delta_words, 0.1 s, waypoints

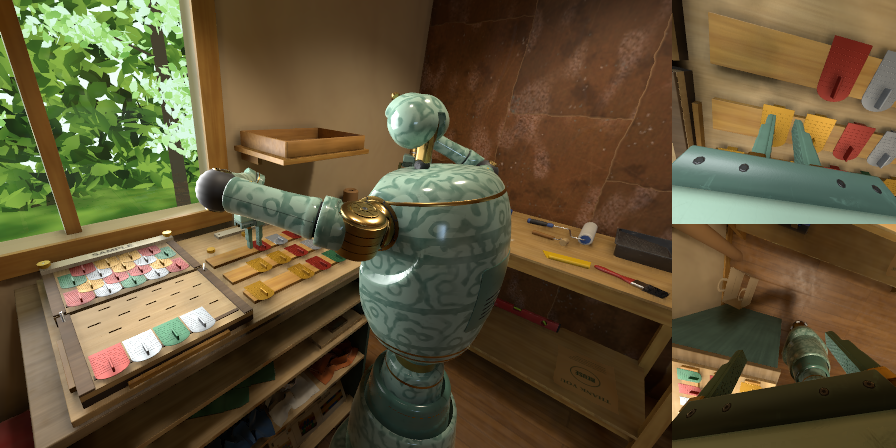R 344 326 1224, -1 100 0, 97 1 -24, 110. L -247 475 902, 1 100 -2, 69 1 72, 24. Base. Camera 567, 2 40 92, 100 -6 0

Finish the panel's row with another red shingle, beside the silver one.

R right 0 tipaway 0 L right 2 away 29 tipnear 1 tipright 1 B500500500
